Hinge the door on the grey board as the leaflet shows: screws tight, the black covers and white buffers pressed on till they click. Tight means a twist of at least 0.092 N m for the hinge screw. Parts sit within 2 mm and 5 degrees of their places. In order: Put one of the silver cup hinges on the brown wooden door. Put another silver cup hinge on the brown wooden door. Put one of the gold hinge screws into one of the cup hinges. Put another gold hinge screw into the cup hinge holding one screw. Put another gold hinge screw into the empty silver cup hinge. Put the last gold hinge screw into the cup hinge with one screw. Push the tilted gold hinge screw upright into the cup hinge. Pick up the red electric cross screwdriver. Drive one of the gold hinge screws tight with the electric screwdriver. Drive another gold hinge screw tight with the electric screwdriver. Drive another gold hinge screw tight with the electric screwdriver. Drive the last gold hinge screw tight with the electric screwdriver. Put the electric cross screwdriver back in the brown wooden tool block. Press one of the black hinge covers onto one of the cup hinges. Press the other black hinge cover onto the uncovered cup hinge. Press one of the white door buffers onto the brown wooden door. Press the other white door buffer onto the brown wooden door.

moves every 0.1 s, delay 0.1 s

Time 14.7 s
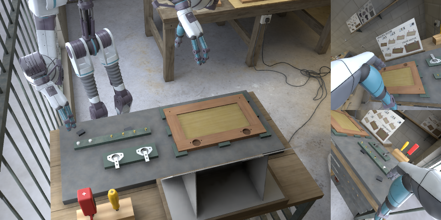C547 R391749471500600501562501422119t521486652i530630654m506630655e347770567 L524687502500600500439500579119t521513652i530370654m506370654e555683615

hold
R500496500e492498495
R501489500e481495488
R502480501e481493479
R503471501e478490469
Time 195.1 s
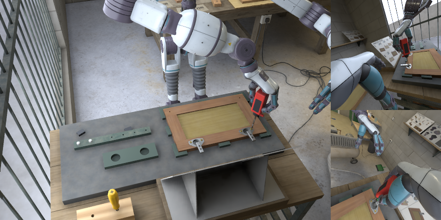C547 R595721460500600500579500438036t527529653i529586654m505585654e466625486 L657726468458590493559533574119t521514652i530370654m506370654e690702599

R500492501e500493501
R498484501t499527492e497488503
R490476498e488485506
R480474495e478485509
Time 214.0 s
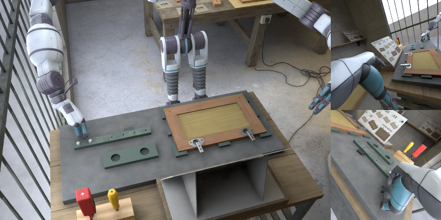C547 R407766460505600493560492421014t524534633i526583635m508554593e367657578 L657726468458590493559533574119t521514652i530370654m506370654e690702599

R500504500
Rt500501501i500498500
Rt499504501i500495500
Rt500504501
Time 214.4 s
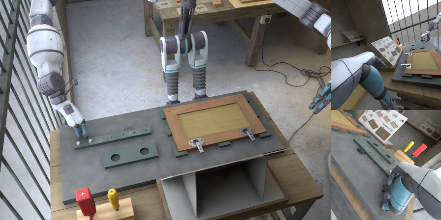C547 R407766460505600493560492420011t524535633i526580635m508554593e367657577 L657726469458590493559533574119t521514652i530370654m506370654e690702599

Ri501495500
R501503499i501495500
Ri501495500
Rt500503500i500495500
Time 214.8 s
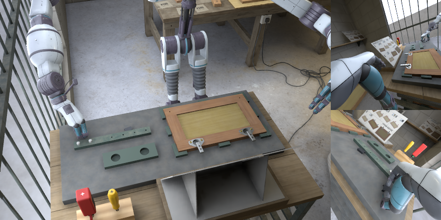C547 R407766460505600493560492420008t524536633i527575636m508554593e367657577 L657726469458590493559533573119t521514652i530370654m506370654e690702599

Rt500499500i500499499m500501499
Rt500502499i500498498m500500497
Rt501505498i501496497m500499496
Rm500500496
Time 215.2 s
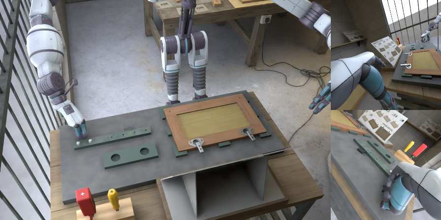C547 R407767460505600493560492420007t524537632i527574635m508554591e367657577 L657726469458590493559533574119t521514652i530370654m506370654e690702599

R501502499t501506499i501495498m500500496
Rm500500496
Rm500500496
Rt500506499i501494498m500500496
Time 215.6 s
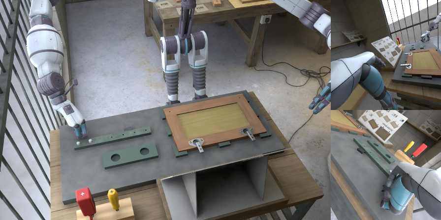C547 R407767460505600493560492420006t524537632i527574635m508554586e367657577 L657726469458590493559533574119t521514652i530370654m506370654e690702599

Rm500500496
R501500499
R501498499m501500496
R500495499
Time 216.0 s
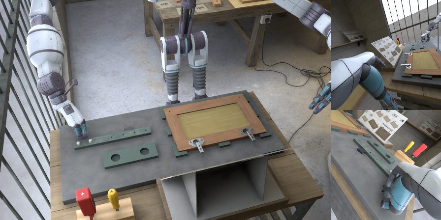C547 R407766459505600493560492421006t524537633i527574635m509554581e367657577 L657726469458590493559533574119t521514652i530370654m506370654e690702599

R500491500
R500486501t501506498m500502499
R500482501
R502473500
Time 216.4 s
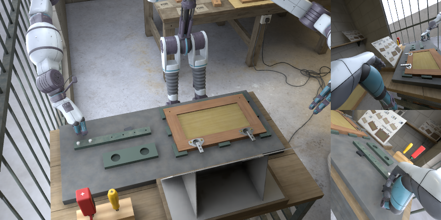C547 R407761460505600493560491421007t524538633i527574635m509556579e366657580 L657726469458590493559533574119t521514652i530370654m506370654e690702599

R508467500500498500500
R525474499501495501500
R543487497501493501500
R553496496501492501500
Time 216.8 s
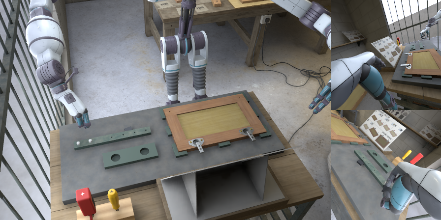C547 R417750459505600493565492425007t524538633i527574635m509556579e366656580 L657726469458590493559533573119t521514652i530370654m506370654e690702599

R554499496501491501500
R553500496500490501500
R553500497500491501500
R553500498500491501500
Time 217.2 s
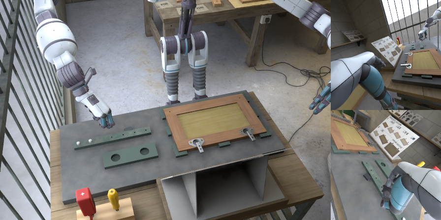C547 R441750457503600495575494434007t524538633i527574635m509556579e369655568 L657726468458590493559533574119t521514652i530370654m506370654e690702599

R554499497500491501500
R554500497501491501500
R554500497501491501500
R553500497500491501500e519497460
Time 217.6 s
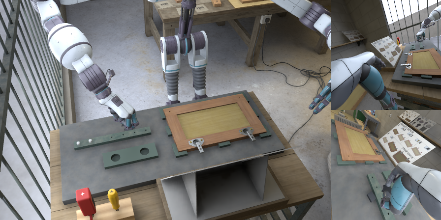C547 R464750456502600496583496445007t524538633i527574635m509556579e375655552 L657726468458590493559533574119t521514652i530370654m506370654e690702599

R553500497500491501500
R553499497500491501500
R553501498501491501500
R554500497500491501500e527496460
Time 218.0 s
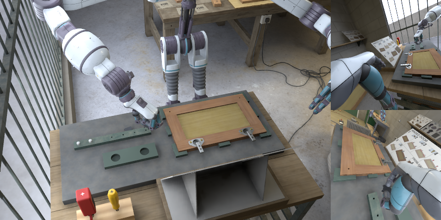C547 R488750454500600497590499457007t524538633i527574635m509556579e385654535 L657726469458590493559533574119t521514652i530370654m506370654e690702599

R554499497500491501500
R553499497500491501500
R553500497500491501500
R553500497500491501500e538498463
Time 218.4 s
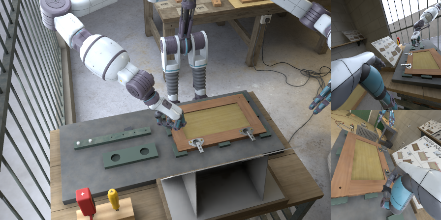C547 R511750453499600497595501470007t524538633i527574635m509556579e399653517 L657726468458590493559533574119t521514652i530370654m506370654e690702599

R553500497500491501500e540497464
R553499496500491501500e541500467
R553501497501491501500e543503469
R554499497500491501500e544502471
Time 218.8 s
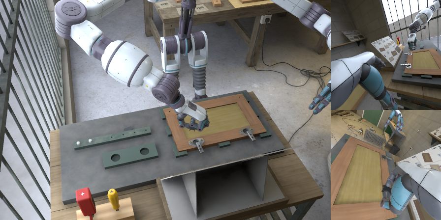C547 R535750451497600498599503484007t524538633i527574635m509556579e417653502 L657726468458590493559533574119t521514652i530370654m506370654e690702599

R553500497500491501500e546503473
R553502498500491501500e547505475
R554499496500491501500e548505478
R553500497500491501500e549507480
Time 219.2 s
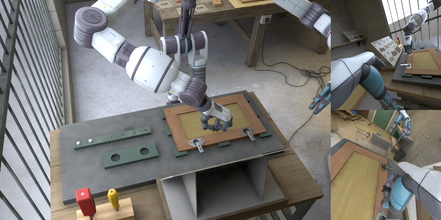C547 R558750450495600498600505498007t524538633i527574635m509556579e438655491 L657726468458590493559533574119t521514652i530370654m506370654e690702599

R553500497500491501500e549507483
R553500497500491501500e551508485
R552500497499491501500e551509488
R545503497499493501500e546510492
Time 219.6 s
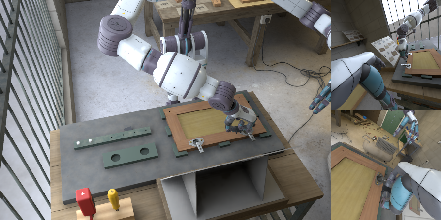C547 R582750448493600498599507512007t524538633i527574635m509556579e461658484 L657726468458590493559533574119t521514652i530370654m506370654e690702599

R536507498500494500500e538510495
R521511499e523510498
R507513500
R500508499499500500500
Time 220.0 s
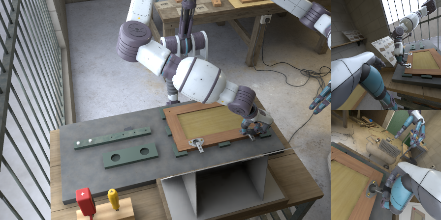C547 R592754448493600498598507517007t524538633i527574635m509556579e472663483 L658726468458590493559533574119t521514652i530370654m506370654e690702599

hold
hold
hold
hold
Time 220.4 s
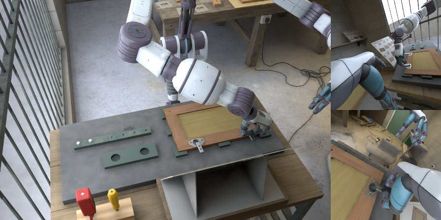C547 R592755448493600497598508517007t524538633i527574635m509556579e472663483 L657726469458590493559533574119t521514652i530370654m506370654e690702599

hold
hold
R499500501
hold
hold
